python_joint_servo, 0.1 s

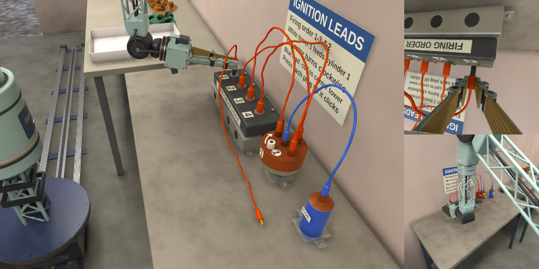R joints 3 50 130 12 -77 0, 924 -118 164, 94 -26 -21, 26 96 0, 19. Torso joints 150. Camera 539 -1132 712, 20 74 -64, 97 -26 0
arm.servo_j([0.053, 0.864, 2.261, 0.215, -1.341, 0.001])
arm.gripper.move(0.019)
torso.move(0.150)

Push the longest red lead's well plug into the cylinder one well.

arm.servo_j([0.053, 0.872, 2.259, 0.215, -1.347, 0.001])
arm.gripper.move(0.000)
